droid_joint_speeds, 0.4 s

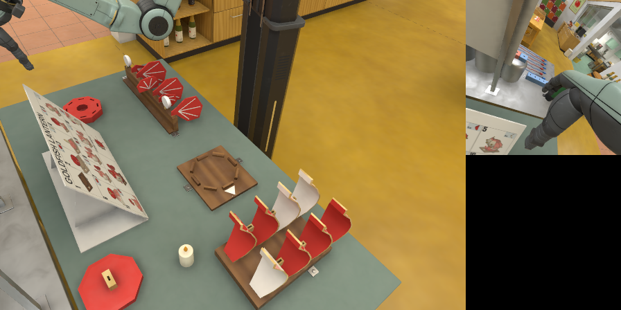R joints -4 24 101 -2 -88 3, 705 51 1078, 0 0 -100, 100 0 0, 112, tips 20 -10 148, 30 119 150, 8 122 150, -13 48 80. Torso joints 787. Base. Camera 440 966 1584, -29 -62 -73, -93 37 6

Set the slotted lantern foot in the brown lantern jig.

[0.35, -0.31, 0.27, 0.21, 0.09, -0.33, 0.30, 0.001, 0.036, 0.001, 0.000, -0.035, 0.000, 0.000, -0.034, 0.000, 0.000, 0.000, 0.000, 0.000, 0.000, 0.000, 0.000]
